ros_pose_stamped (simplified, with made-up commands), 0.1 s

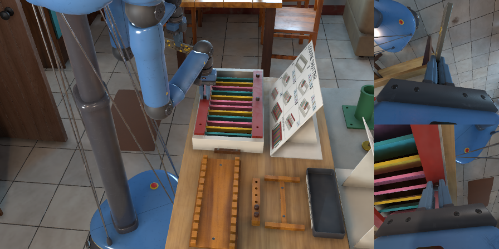R 334 -24 82, 1 0 -100, -88 48 0, 14. L 351 331 145, 6 2 -100, 84 54 6, 7. Base. Camera -171 -1277 1118, 24 71 -66, 93 -36 -6
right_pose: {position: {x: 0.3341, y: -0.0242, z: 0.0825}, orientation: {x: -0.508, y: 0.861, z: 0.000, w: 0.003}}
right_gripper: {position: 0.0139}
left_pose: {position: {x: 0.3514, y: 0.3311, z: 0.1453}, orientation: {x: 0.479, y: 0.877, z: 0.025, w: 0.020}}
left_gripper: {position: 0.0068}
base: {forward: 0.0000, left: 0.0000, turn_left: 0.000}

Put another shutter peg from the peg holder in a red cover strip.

right_pose: {position: {x: 0.3341, y: -0.0242, z: 0.0822}, orientation: {x: -0.508, y: 0.861, z: 0.000, w: 0.002}}
right_gripper: {position: 0.0279}
left_pose: {position: {x: 0.3515, y: 0.3308, z: 0.1452}, orientation: {x: 0.479, y: 0.877, z: 0.025, w: 0.019}}
left_gripper: {position: 0.0000}
base: {forward: 0.0002, left: 0.0000, turn_left: 0.000}
